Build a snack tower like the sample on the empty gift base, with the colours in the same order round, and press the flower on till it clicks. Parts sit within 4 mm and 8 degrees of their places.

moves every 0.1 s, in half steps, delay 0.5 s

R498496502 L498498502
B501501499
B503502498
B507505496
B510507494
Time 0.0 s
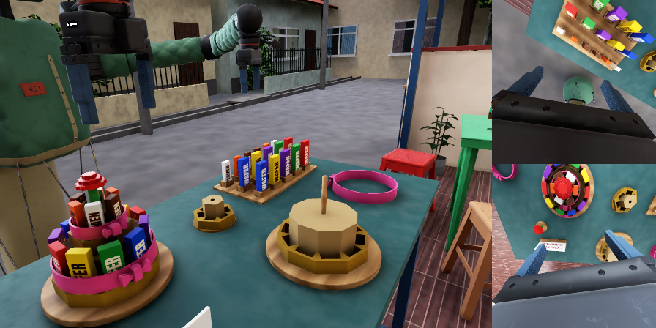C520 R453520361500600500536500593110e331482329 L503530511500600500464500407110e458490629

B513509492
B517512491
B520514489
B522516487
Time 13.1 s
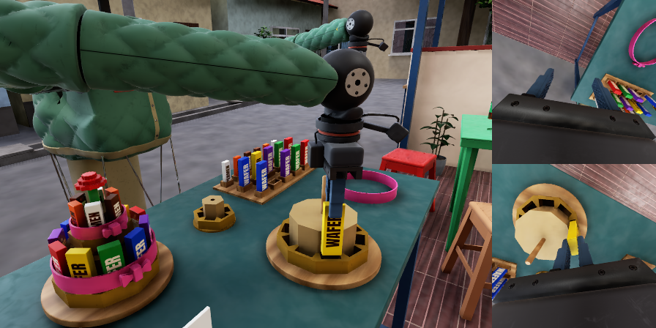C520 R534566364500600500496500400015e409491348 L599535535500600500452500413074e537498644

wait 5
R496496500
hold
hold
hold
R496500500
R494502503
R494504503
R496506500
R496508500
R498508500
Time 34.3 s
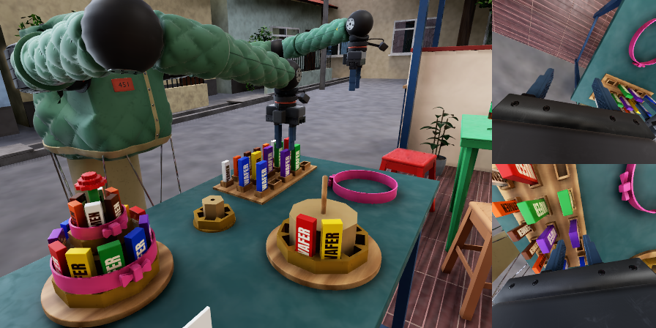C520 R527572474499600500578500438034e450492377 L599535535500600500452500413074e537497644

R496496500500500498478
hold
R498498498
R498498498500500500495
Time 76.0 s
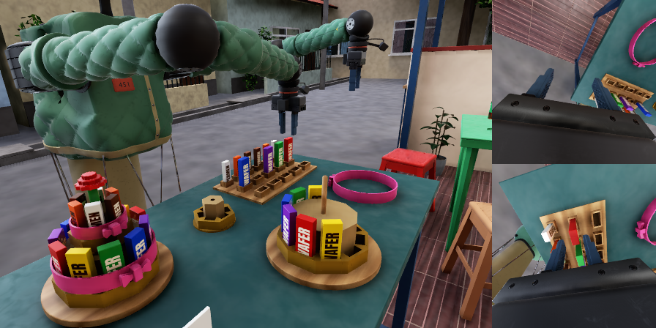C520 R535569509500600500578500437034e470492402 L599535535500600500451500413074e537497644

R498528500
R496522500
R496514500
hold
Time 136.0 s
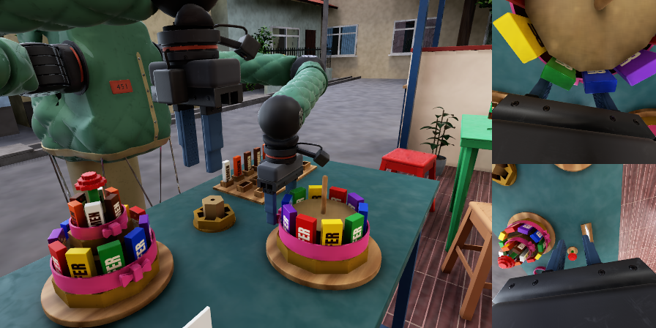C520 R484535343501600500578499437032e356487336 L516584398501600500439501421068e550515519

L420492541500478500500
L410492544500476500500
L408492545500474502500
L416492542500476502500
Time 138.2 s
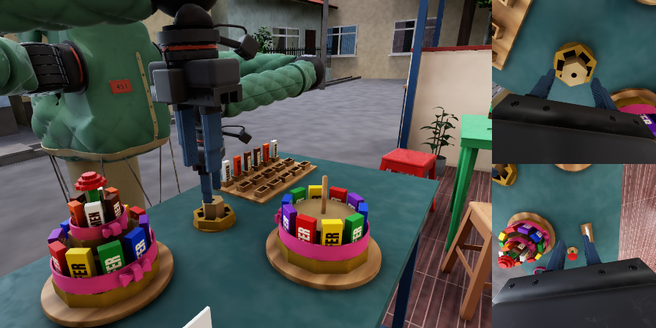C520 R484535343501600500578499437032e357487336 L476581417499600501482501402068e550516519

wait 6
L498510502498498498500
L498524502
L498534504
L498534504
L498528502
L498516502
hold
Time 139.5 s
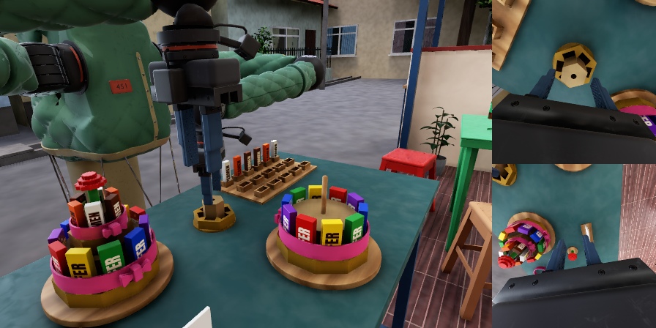C520 R484535343501600500578499437032e357487336 L476584417500600500483500402068e549517519

L500500504
L500498502498500500497
hold
hold
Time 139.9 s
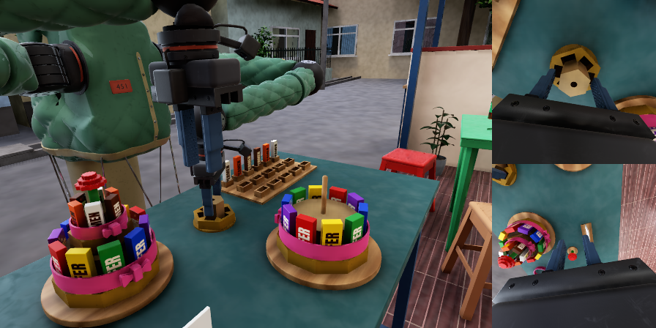C520 R484535343501600500578499437032e357487336 L476590417500600500483500401068e549521519

L498496502500500500497
hold
L500498502500500500497
L500498504
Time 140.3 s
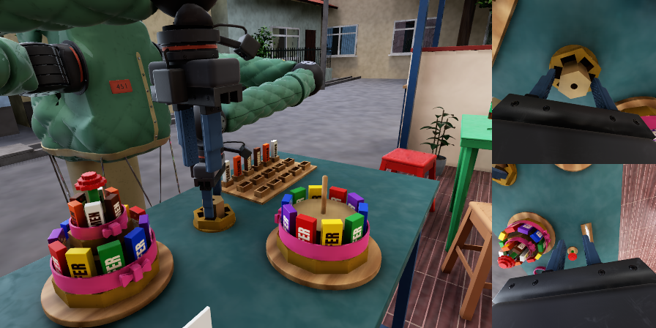C520 R484535343501600500578499437032e357487336 L476590417500600499483499401065e549521519

L498498504500500500497
hold
L500496502500500500497
L500496502
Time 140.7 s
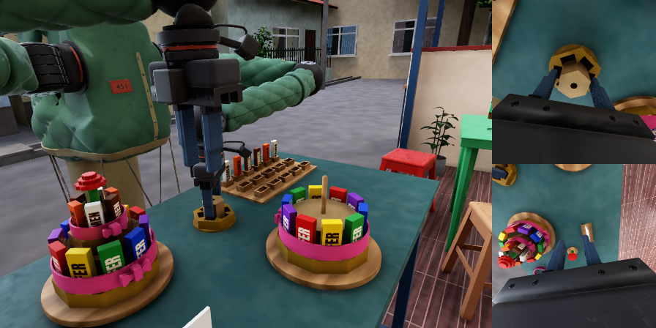C520 R484535343501600500578499437032e357487336 L476590417500600500483500401059e549521519

L500496502500500500497
L498498502
L498498502500500500497
hold
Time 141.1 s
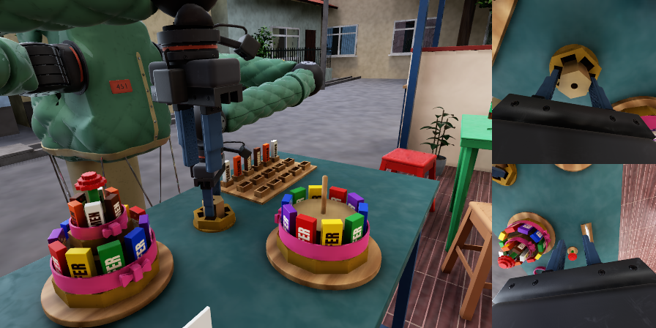C520 R484535343501600500578499437032e357487336 L476590417500600500483500401053e549521519

L500498502500500500497
hold
hold
hold
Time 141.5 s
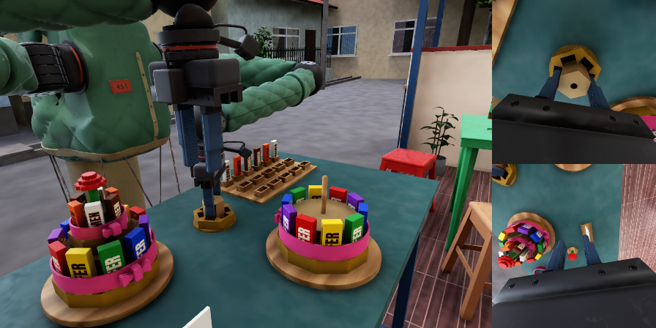C520 R484535343501600500578499437032e357487336 L476590417500600500483500401048e549521519

hold
L498484504
L498466504
L500448502500498500500
L502434500500494500500
L513422494500488500500
L525416487500486500500
L544422477500484500500
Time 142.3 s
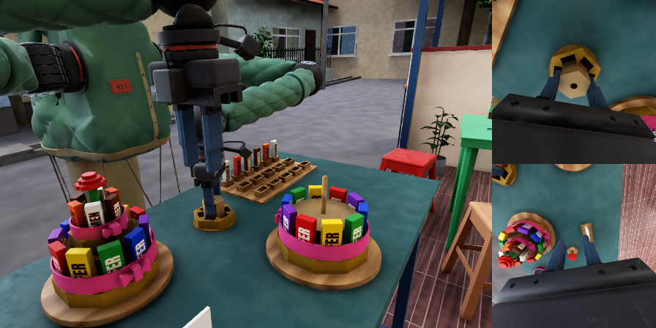C520 R484535343501600500578499437032e357487336 L476588417500600500483500401047e549519519

L557434469500484500500
L570442462498482500500
L576448459500482498500
L580450457500484498500
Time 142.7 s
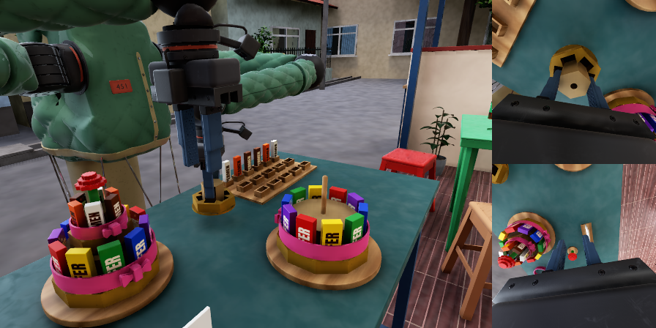C520 R484535343501600500578499437032e357487336 L478574416500600500489500401047e550511519

L579448455500484500500
L580450457500484500500
L580450457498484498500
L582448456498484498500
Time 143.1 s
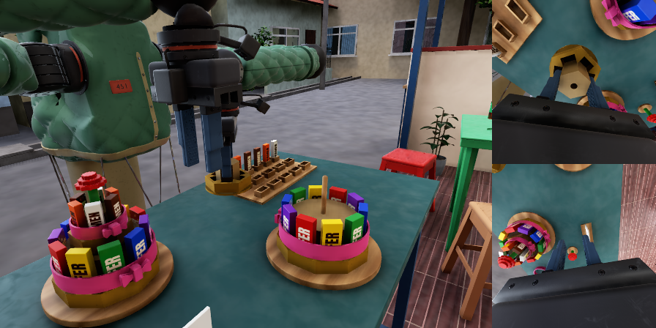C520 R484535343501600500578499437032e357487336 L491561408500600500501500400047e551505520

L576452459500484500500
L570456462500484500500
L564460464498486498500
L555470472498488498500
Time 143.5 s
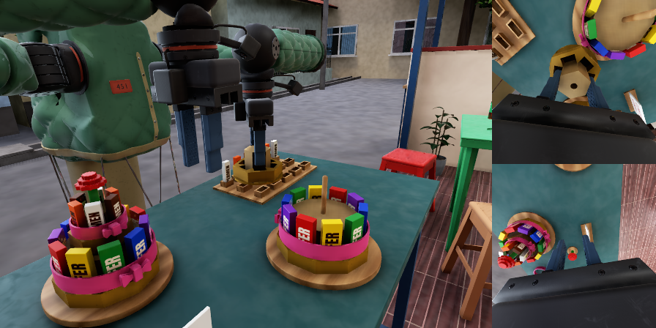C520 R484535343501600500578499437032e356487336 L508551398500600500513500401047e549500518

L548482476500488498500
L534502482500490498500
L525518487500490498500
L515526494498490500500
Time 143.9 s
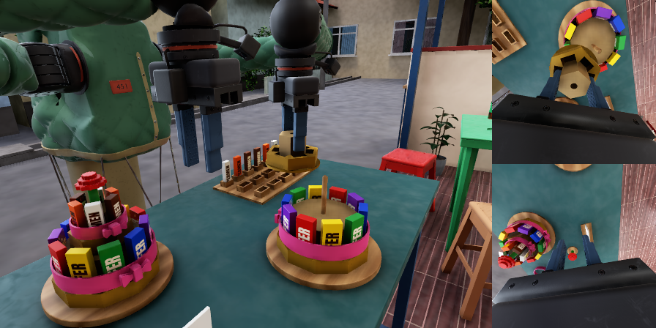C520 R484535343501600500578499437032e356487336 L524542389499600500525501403047e547495513

L508526499498492500500
L500520504
L498510504
hold
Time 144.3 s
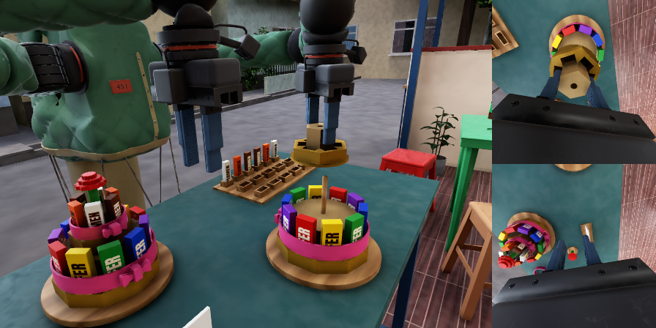C520 R484535343501600500578499437032e356487336 L533540384500600500532500405047e546495510

hold
hold
hold
hold
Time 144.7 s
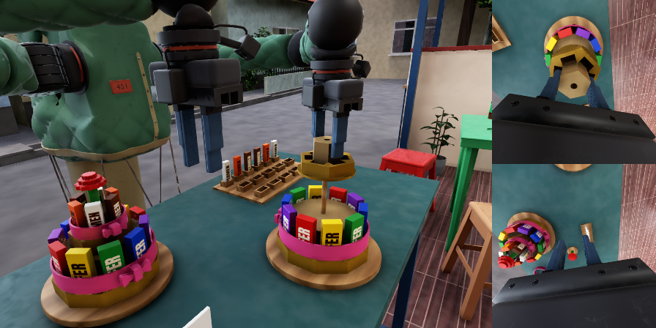C520 R484535343501600500578499437032e356487336 L535546383500600500537500407047e546498510

hold
L498500504
L500504504500498500500
L500506504
L500506502
L498508502
L498508502
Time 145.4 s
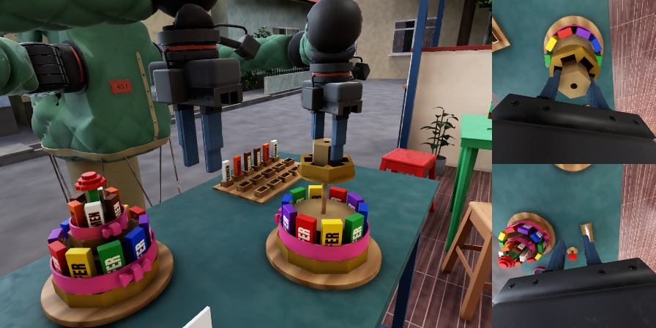C520 R484535343501600500578499437032e356487336 L535546383500600500537500407047e546498510

L498506504
L498506504
L500504504
L500500502
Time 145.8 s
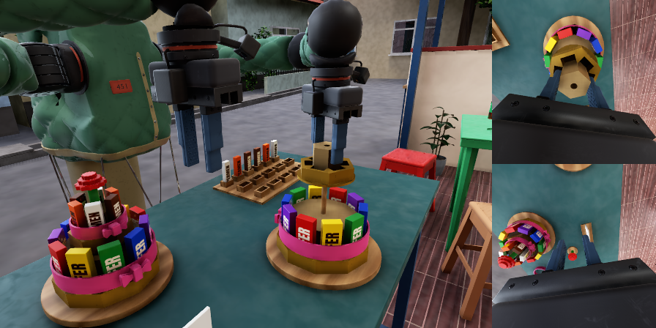C520 R484535343501600500578499437032e356487336 L535549383500600500537500407047e546499510

hold
hold
hold
L498508504e492504483
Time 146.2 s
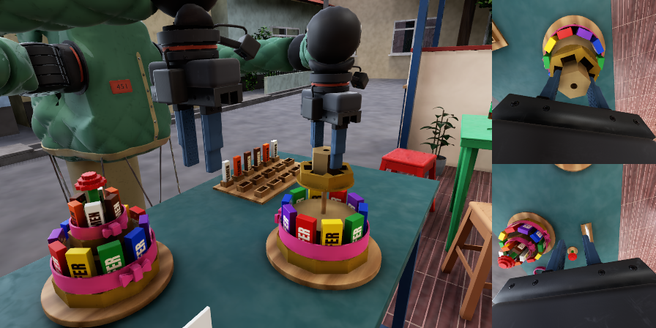C520 R484535343501600500578499437032e356487336 L535551383500600500537500407047e546500510

Re516506500 L498520504e494514485
L500528504
L500528502
L498536504
L498532502
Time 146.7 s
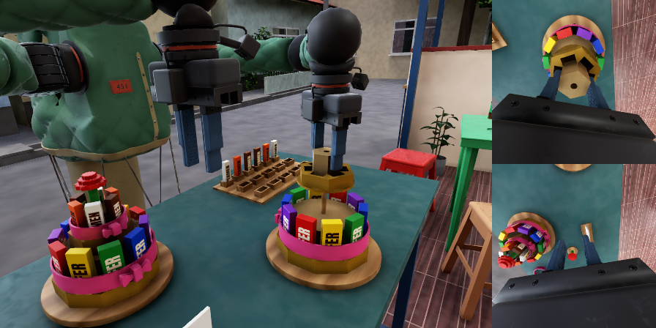C520 R484535343501600500578499437032e356487336 L535552383500600500537500407047e546499510

L498532502
L498530504
L500522504
L500516504
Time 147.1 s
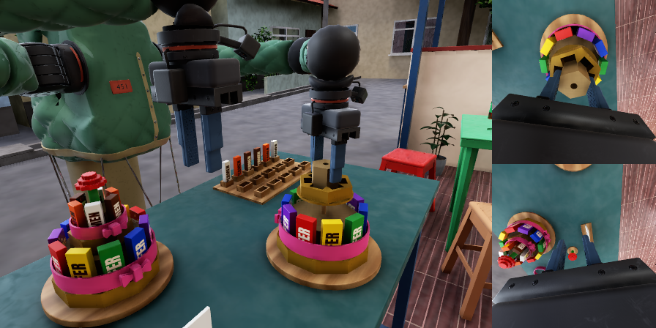C520 R484535343501600500578499437032e356487336 L535559383500600500537500407047e546503510

L500510502
L498508502
hold
hold
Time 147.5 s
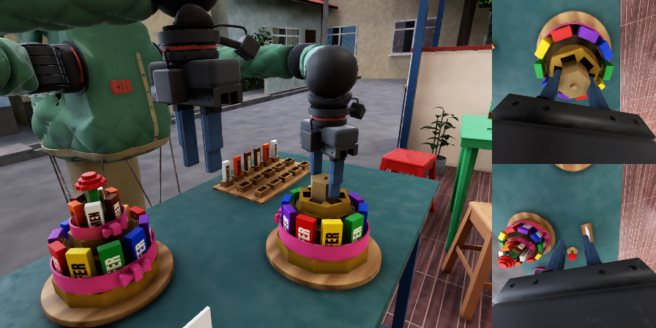C520 R484535343501600500578499437032e356487336 L535566383500600500537500407047e546507510

hold
L500498504500500500515
hold
hold
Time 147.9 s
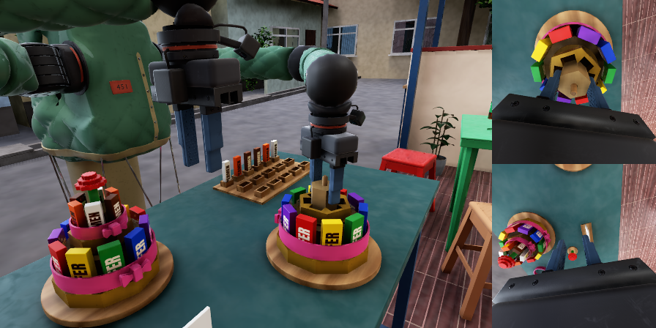C520 R484535343501600500578499437032e356487336 L535568383500600500537500407047e546508510

L498496502
R499498510 L498488502
R501502524 L498474502
R501506546 L501458506
R501510564 L503448510
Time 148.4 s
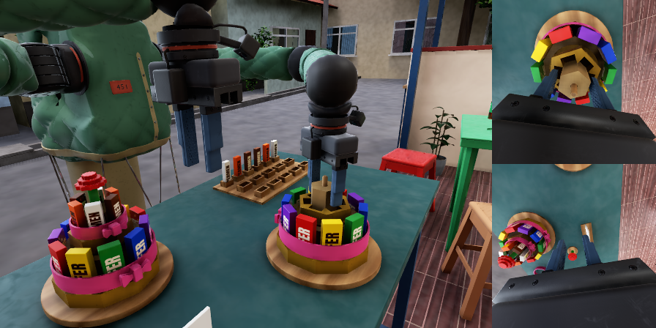C520 R484535343501600500578499437032e356487336 L535568383500600500537500407062e546508510

R503514582 L506450521
R505518596 L512462535
R504522608500498502500e540504501 L522474554
R503522612e545502503 L532478573
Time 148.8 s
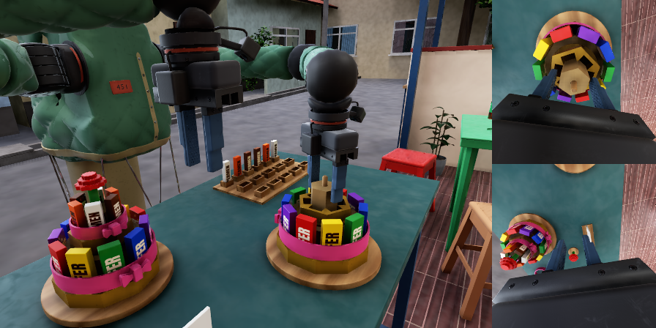C520 R484536347501600500578499437032e357487336 L535564383500600500537500407062e546506510

R505520610e545502503 L536480588
R503522612 L539480598
R505520610 L540480600
R503524610 L542480602
